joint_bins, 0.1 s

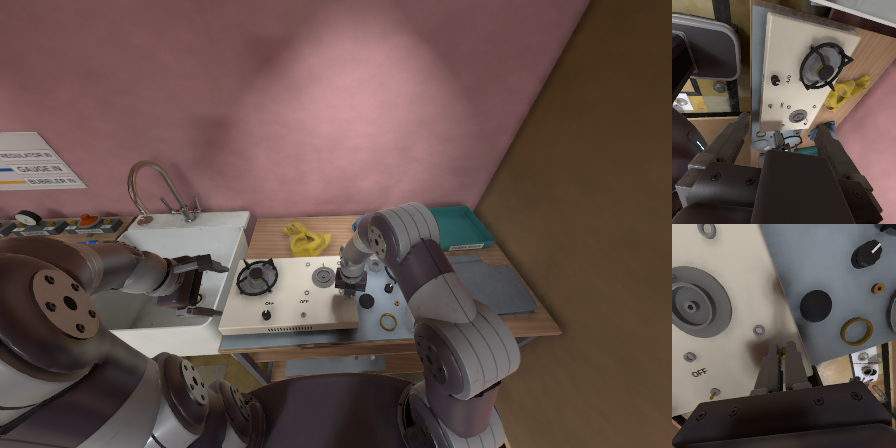R joints -19 22 37 95 0 26 -151, 407 -71 117, 0 1 -100, -19 -98 -1, 11. L joints 38 0 -6 138 34 51 29, 319 267 331, 30 -32 -90, 95 3 30, 94. Torso joints 743. Base. Camera 24 -4 824, 72 -4 -69, -5 -100 0

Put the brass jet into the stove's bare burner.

124 137 120 115 128 140 132 21 128 128 128 128 128 128 128 255 128 128 128 128
